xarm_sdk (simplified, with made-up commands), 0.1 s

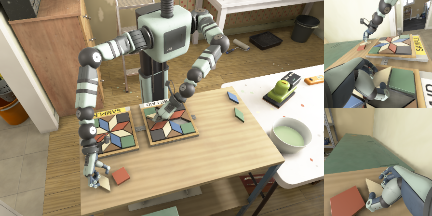R 540 -634 29, 55 31 -77, 49 -87 0, 27, tips 13 12 91, 13 66 92, 5 37 62, -8 34 55. L 385 -291 42, -49 -24 -84, -44 90 0, 21, tips 13 -16 91, 14 -62 91, 6 -37 56, -8 -35 50. Base. Camera 1001 -659 874, -57 37 -73, 55 83 -1
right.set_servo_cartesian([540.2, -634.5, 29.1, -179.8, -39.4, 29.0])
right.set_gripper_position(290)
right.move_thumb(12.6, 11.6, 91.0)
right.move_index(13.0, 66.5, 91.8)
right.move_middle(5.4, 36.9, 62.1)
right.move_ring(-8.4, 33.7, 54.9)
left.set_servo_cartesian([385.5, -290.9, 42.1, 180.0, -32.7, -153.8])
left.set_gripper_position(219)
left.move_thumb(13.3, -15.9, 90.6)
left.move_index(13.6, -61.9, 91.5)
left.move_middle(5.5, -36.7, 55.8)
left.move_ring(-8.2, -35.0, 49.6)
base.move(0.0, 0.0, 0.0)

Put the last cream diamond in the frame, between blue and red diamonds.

right.set_servo_cartesian([540.4, -636.2, 21.5, -179.7, -39.5, 29.0])
right.set_gripper_position(291)
right.move_thumb(12.6, 11.0, 91.0)
right.move_index(12.6, 66.6, 91.8)
right.move_middle(5.4, 37.0, 61.5)
right.move_ring(-8.4, 34.2, 55.3)
left.set_servo_cartesian([386.5, -290.9, 37.3, 179.9, -32.7, -153.3])
left.set_gripper_position(64)
left.move_thumb(12.9, -17.8, 89.6)
left.move_index(14.7, -57.6, 89.5)
left.move_middle(5.5, -36.7, 55.7)
left.move_ring(-8.2, -35.1, 49.5)
